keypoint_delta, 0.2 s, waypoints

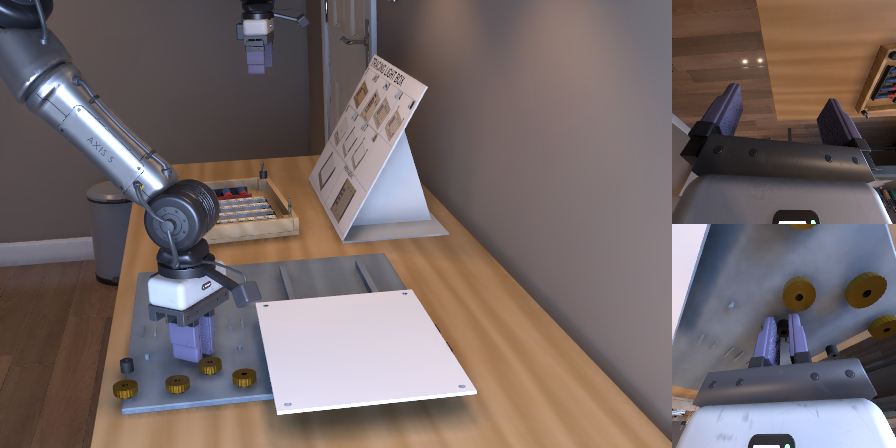R -192 495 1034, 0 100 0, -46 0 -89, 14. L -178 291 2057, 0 100 0, -9 0 -100, 94. Base. Camera 521, -1 31 95, 100 3 0

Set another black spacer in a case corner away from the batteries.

R499476501494500487507500512 B500500500
